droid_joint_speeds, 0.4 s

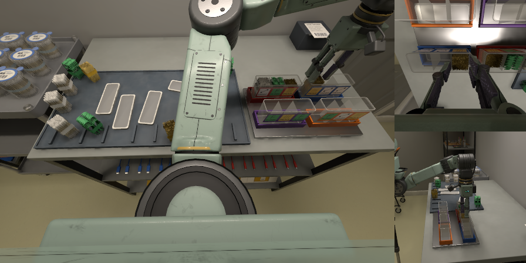R joints 2 112 82 82 69 100 93, 611 -393 107, 0 0 -100, -1 100 0, 40. Torso joints 570. Base. Head -1 60. Camera 223 -1 432, 50 -1 -87, -2 -100 0

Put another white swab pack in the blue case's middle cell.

[-0.02, 0.01, -0.01, 0.02, -0.01, 0.00, -0.01, 0.59, 0.000, 0.000, 0.000, 0.000, 0.00, 0.00]
